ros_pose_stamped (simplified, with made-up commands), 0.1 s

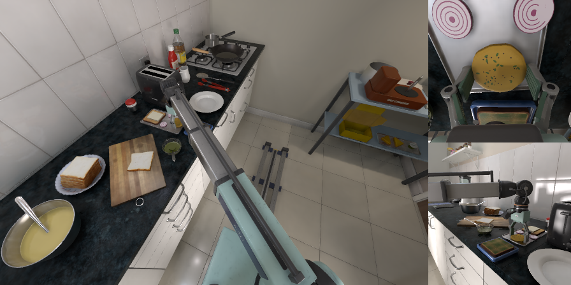R 551 665 16, 0 0 -100, 100 0 0, 74. Base. Camera 24 201 669, 57 25 -78, 41 -91 0
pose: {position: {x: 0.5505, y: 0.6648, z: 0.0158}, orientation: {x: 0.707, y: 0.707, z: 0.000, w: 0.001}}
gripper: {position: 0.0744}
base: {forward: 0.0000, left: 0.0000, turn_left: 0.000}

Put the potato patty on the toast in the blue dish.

pose: {position: {x: 0.5505, y: 0.6647, z: 0.0152}, orientation: {x: 0.707, y: 0.707, z: 0.000, w: 0.001}}
gripper: {position: 0.0735}
base: {forward: -0.0001, left: 0.0000, turn_left: 0.000}
